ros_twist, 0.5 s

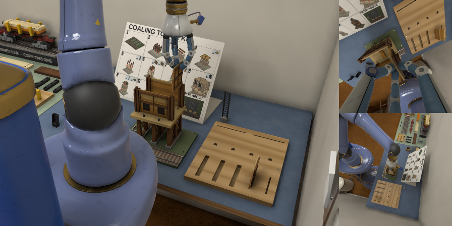R 458 -12 276, -9 -7 -99, -83 -54 11, 5, tips 0 -8 147, 13 8 147, -7 3 145. Base. Camera -407 -372 733, 76 33 -56, 41 -91 1

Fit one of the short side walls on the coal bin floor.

twist: {linear: {x: 0.005, y: 0.000, z: -0.011}, angular: {x: 0.00, y: 0.00, z: 0.00}}
gripper: {position: 0.000}
thumb: {thumb_x: 0.000, thumb_y: 0.000, thumb_z: 0.000}
index: {index_x: 0.000, index_y: 0.000, index_z: 0.000}
middle: {middle_x: 0.000, middle_y: 0.000, middle_z: 0.000}
cmd_vel: {linear: {x: 0.000, y: 0.000}, angular: {z: 0.000}}
